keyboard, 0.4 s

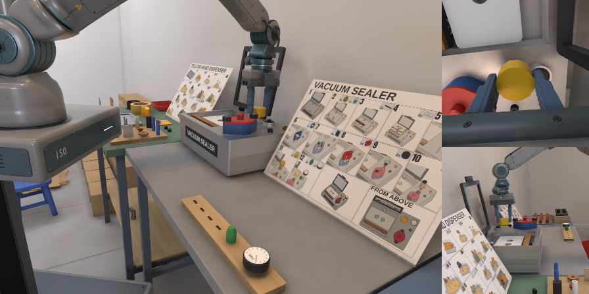R 123 176 896, -2 100 0, 89 2 45, 47. Camera 337, 1 32 95, 100 -3 0

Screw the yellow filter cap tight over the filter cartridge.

> d32 f11 w1 q4 x10
